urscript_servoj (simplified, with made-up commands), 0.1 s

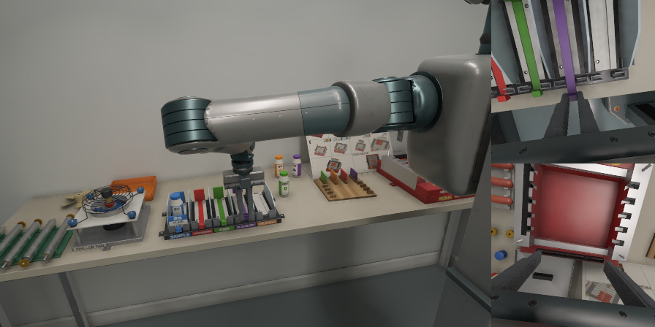R joints 96 49 -103 103 -88 81 -127, 604 -299 169, 0 0 -100, 0 100 0, 128. L joints 70 97 -97 127 -105 67 32, 328 531 62, 0 0 -100, -1 -100 0, 17. Torso joints 790. Base. Camera -518 655 601, 91 -14 -38, -18 -98 -6
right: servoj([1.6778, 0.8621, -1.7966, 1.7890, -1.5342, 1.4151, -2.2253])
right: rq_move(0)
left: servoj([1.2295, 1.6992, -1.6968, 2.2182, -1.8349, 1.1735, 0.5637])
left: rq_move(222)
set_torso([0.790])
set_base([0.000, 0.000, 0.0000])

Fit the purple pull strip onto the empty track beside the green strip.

left: servoj([1.2087, 1.7039, -1.7233, 2.2148, -1.8767, 1.1063, 0.5724])
left: rq_move(255)
set_base([0.000, 0.000, -0.0003])
